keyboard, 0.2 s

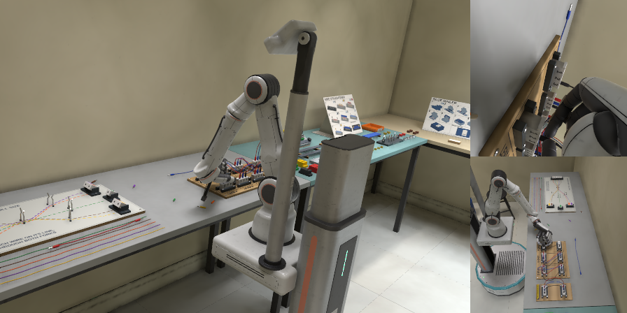R 64 724 1927, 75 36 56, -61 1 80, 0, tips 22 53 155, 26 79 157, 9 64 89, -15 61 80, -31 59 73. Base. Camera 785, 4 31 95, 99 -12 0

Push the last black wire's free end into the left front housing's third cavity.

> z8 thumb 1 -7 0 index -1 7 -1 middle 0 -1 7 ring 1 -4 5 little 0 -3 4
